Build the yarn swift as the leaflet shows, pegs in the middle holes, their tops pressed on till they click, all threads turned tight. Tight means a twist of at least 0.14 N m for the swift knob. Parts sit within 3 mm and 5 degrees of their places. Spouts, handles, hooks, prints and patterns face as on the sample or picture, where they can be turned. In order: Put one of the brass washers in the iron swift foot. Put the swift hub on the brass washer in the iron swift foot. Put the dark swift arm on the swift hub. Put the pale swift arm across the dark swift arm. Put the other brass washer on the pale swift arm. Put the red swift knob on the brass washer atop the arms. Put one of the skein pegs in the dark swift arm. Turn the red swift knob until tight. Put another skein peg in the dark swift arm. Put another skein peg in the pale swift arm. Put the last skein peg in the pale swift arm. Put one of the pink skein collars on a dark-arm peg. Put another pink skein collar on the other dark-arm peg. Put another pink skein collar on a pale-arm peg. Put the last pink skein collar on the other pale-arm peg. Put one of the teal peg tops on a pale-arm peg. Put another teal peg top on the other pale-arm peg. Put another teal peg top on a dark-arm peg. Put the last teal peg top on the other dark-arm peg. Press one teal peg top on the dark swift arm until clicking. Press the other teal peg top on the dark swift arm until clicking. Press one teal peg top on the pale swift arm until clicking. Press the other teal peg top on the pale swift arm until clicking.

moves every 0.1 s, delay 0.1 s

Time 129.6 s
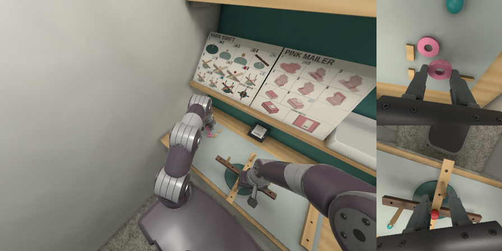C549 R570659285501600502404500528034e562548239 L547691401520595522427500568042e518584342

R548500484498514500500 L527481452498501501500
R553511486498514500500 L528482452
R554518489499514500500 L528483451
R553522491499514499500 L527483451499500501500
R552524492499515498500 L528483450
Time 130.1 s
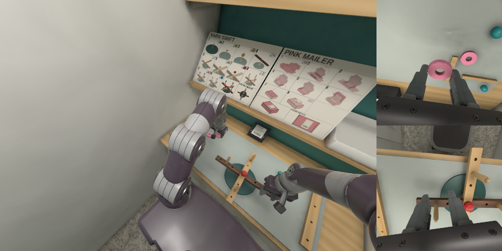C549 R592662279499600500413499549034e572550240 L559683378519596521427500569042e524573330

R552525493500514499500 L528483450498500500500
R552526494500514499500 L528484450
R552526495500514498500 L528485451
R552525495501515498500 L529486451500500500500
R552523494501514498500 L528486450
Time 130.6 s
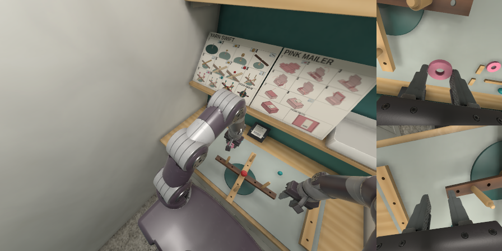C549 R619675276499600499428499569034e590561247 L573674353518596520427500569042e530564314

R551521494500513498500 L528486449500500499500
R547518495500512499500 L528486450
R536513496500508499500 L528487451500501499500
R524508497 L528488450
R512504498 L528488450500500499500
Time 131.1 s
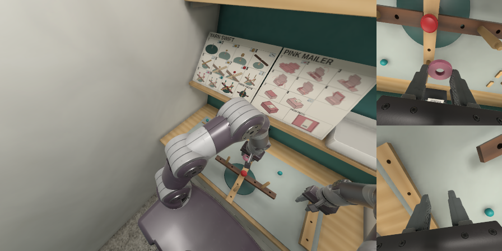C549 R644685273499600500444499583034e607575248 L589667325519596521428499569042e535560295

L527488451
L526488452500500499500
L524489456
L519492465
L512495477
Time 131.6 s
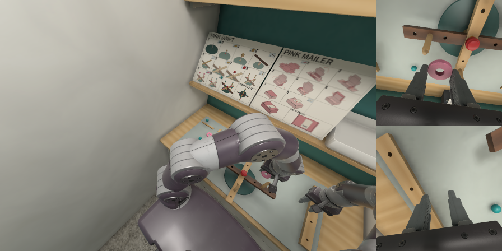C549 R647686273500600500444500583034e608576249 L602662303519596522427499569042e539561285

L506497489
L501497496
hold
L498499500
hold
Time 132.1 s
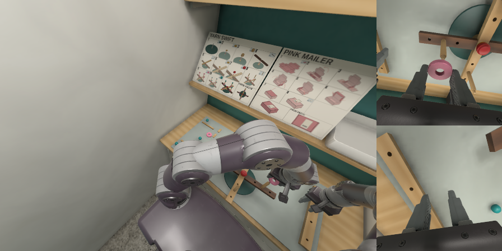C549 R647686273500600500445500583034e608576249 L606660297520596522427499569042e540562282

hold
L498500501
R498499501 L497500502
hold
hold
hold
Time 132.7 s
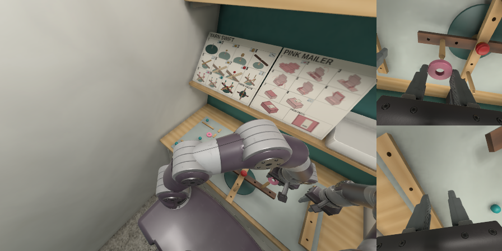C549 R647686273500600500445500583034e608576249 L605661297520596522427499569042e540562282

L497506499
L496512499
L496513499500500499500
L497510499
L498508499
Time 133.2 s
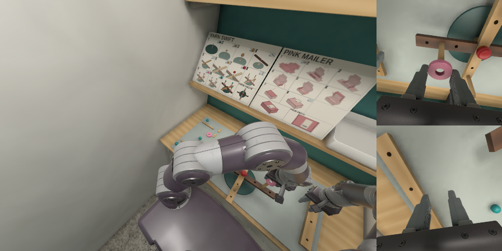C549 R647686273500600500445500583034e608576249 L604666297520596522427500569042e542564282

L499509500
L499515500
L499521500
L498526500
L499527500
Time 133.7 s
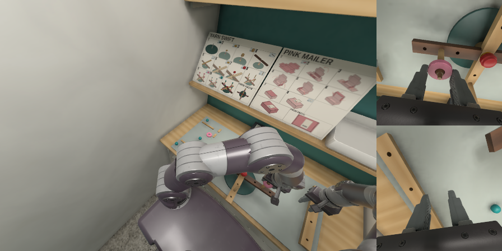C549 R647686273500600500445500583034e608576249 L604674297520596522427499569042e545568282

L498527500
L498525500
L499519500
L499512500
L499505499
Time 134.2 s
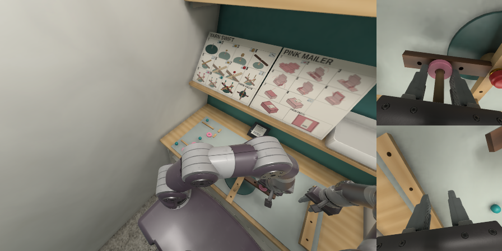C549 R647686273500600500445500583034e608576249 L604687297520596522427500569042e550577282

hold
L498499500
hold
L498499500500500500515
L499499500
hold
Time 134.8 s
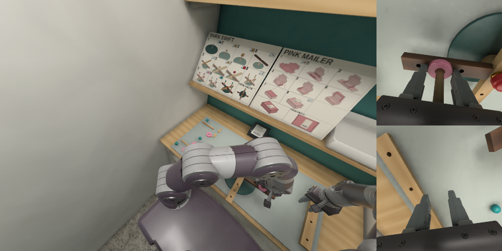C549 R647686273500600500445500583034e608576249 L604688297520596522427500569057e550578282

hold
L498497500
L498490500
L499482500
L499475500
L498471500
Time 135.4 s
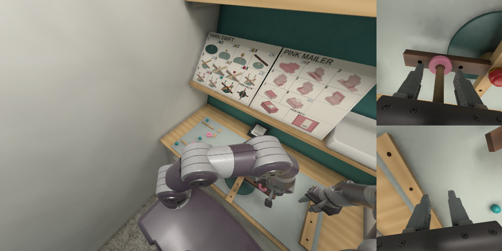C549 R647686273500600500445500583034e608576249 L604684297520596522427500569057e549575282

L495465500
L490460500499499501500
L479458505497498502500
L468460511497498504500
L460468519496498504500
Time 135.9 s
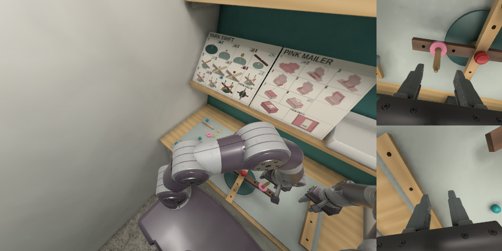C549 R646686273500600500445500583034e608576249 L598663298519596520426500568057e535559284

L455479526496498504500
L453489531496498504500
L453496532496498505500
L454501534497497505500
L455506535497497504500
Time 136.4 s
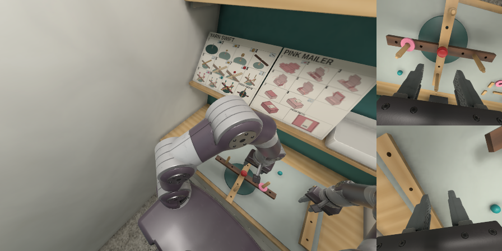C549 R647686273500600500445500583034e609576249 L579656311513598513425501566057e523551290

L456510536497498503500
L456513536497498503500
L457515536498498504500
L458517536498498503500
L460519536499498503500
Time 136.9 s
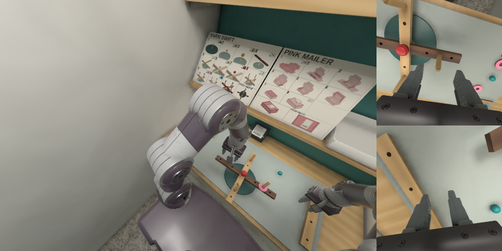C549 R647686273500600500445500583034e609576249 L557661329507599507422501563057e516550299

L460522536499497502500
L461524536499497502500
L462524536499498502500
L464526536500498502500
L465528536500498502500
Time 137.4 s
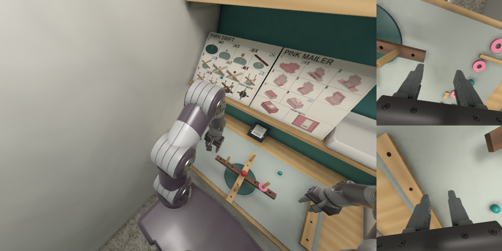C549 R647686273500600500445500583034e609576248 L537672348504600504420501560057e513557315

L466529535499498502500
L466530535499498502500
L469530533499498502500
L472529530499498502500
L479523523500498502500
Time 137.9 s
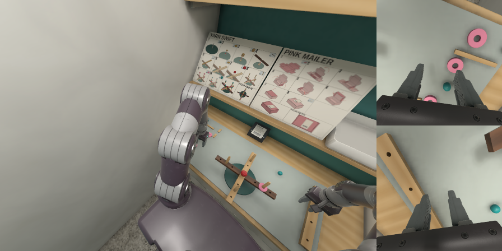C549 R647686273500600500445500583034e609576248 L521688366502600500418501557057e508570333

L486516515
L492508507
hold
hold
L500499499500500500500
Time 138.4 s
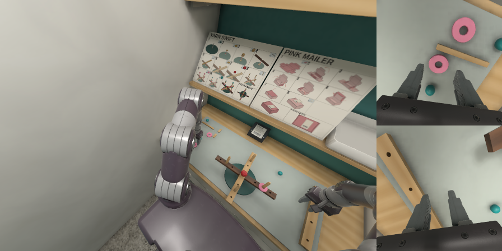C549 R647686273500600500445500583034e609576248 L514695373500600500417500556057e505577340

hold
hold
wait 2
L500499498
hold
hold
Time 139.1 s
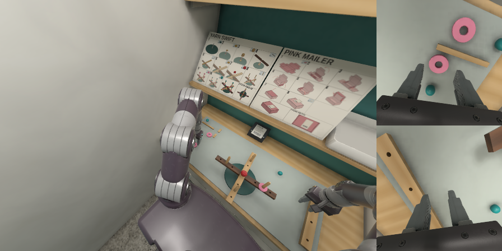C549 R647686273500600500445500583034e609576248 L514695373500600500417500556057e505577340

L500499499
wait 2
L499506498
L499514497500499500500
L499518498
L500517499
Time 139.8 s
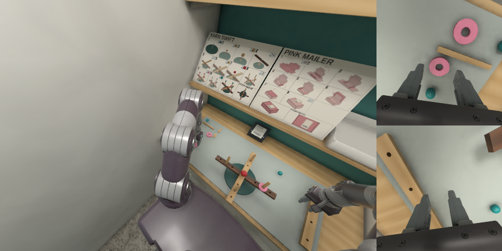C549 R647686273500600500445500583034e609576248 L514698373500600500417500555057e506579341

L500514499
L499511499
L499505499
hold
hold
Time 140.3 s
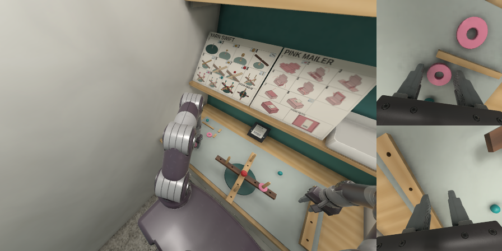C549 R647686273500600500445500583034e609576248 L514705373500600500416500555057e507585343

L500499499500500500460
L500500499500500500460
L500500499500500500460
hold
hold
L499498499500500500460
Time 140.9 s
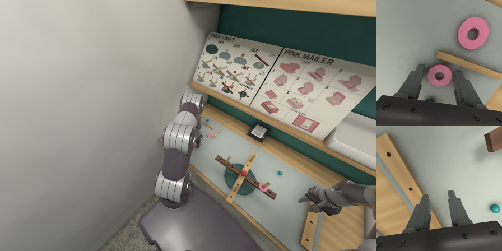C549 R647686273500600500445500583034e609576248 L514705372500600500416500555043e507585344

L499498499500500500490
L500499499500500500490
L500500499500500500490
hold
hold
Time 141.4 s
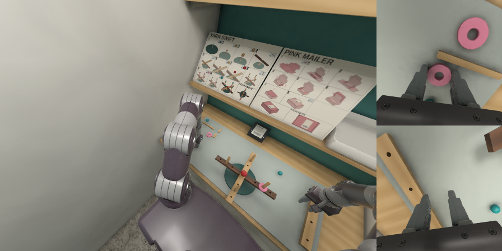C549 R647686273500600500445500583034e609576248 L514705372500600499416500555042e507585344

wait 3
R499501509502499498500 L500491499
R499503521503497496500 L501482498501501500500
R499506536504495494500 L506475494500503500500
R499508548506493493500 L514472488500505500500
R499510556507492492500 L523468482500507500500
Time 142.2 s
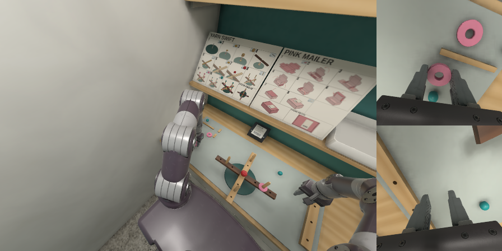C549 R647688284506600504440500580034e607578252 L516698371500600500418500557042e507580341

R499510559508492491504 L529465477500508500500
R498510558508492491500 L532465474499509500500
R497509553508492492500 L533466472499509500500
R498506541507494494500 L534468472499509500500
R499504528505496496500 L534469471499508499500
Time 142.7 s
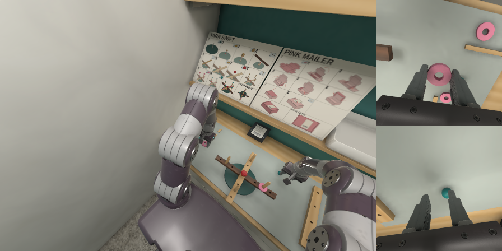C549 R646694313519597518430501571038e603588265 L532680359499600501427499569042e514565327

R499501514 L535470470499508499500
R500499504502499499500 L536471470499509500500
L537475469499509500500
L538478468500509499500
L537484468499508499500
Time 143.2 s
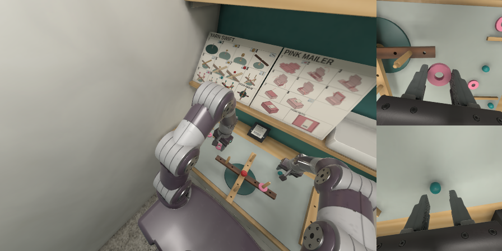C549 R646694319521595522428500569038e602591268 L552665342499600501440499580042e520555309

L534488470499507499500
L527492477499506499500
L518495484
L509497492500502500500
L502499497500501500500
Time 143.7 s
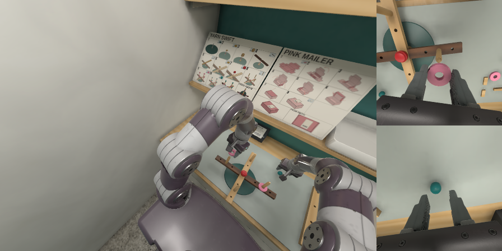C549 R646694319521595522428500569038e602591268 L564661332500600501448499585042e524555304

hold
hold
hold
hold
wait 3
L496504497
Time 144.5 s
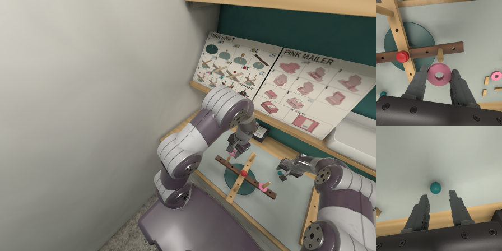C549 R646694319521595522428500569038e602591268 L564662332500600501448500585042e524555304

L492509495
L491511494
L492510495
L495509497
L498509499
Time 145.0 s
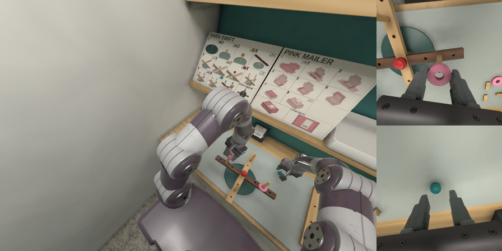C549 R646694319521595522428500569038e602591268 L561667330500600501448499585042e525556304

L499513499
L499518499
L499524499
L499529500
L499531500
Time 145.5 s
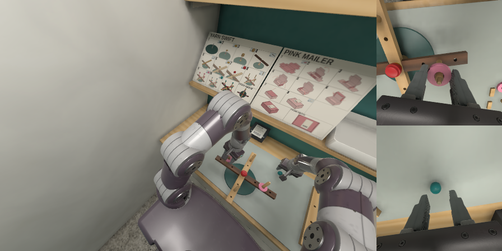C549 R646694319521595522428500569038e602591268 L561677330500600500448499585042e529560307

L499529499
L499522499
L499514499
L499507499
hold
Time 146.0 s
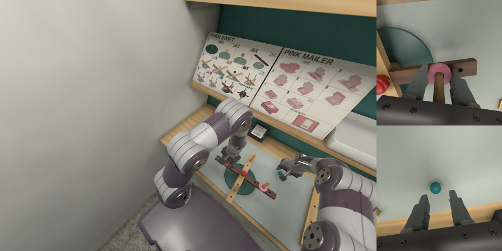C549 R646694319521595522428500569038e602591268 L561689330500600501448499585042e535569311

hold
hold
L499499499500500500515
hold
hold
hold
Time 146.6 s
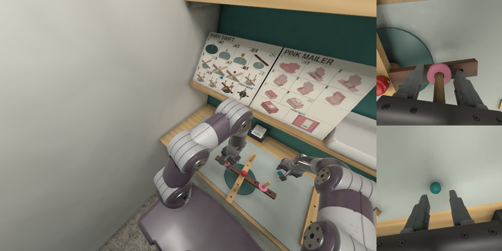C549 R646694319521595522428500569038e602591268 L561689330500600501448499585057e535570311

L500494500
L500486500
L499479500
L499474499
L500470500500496499500
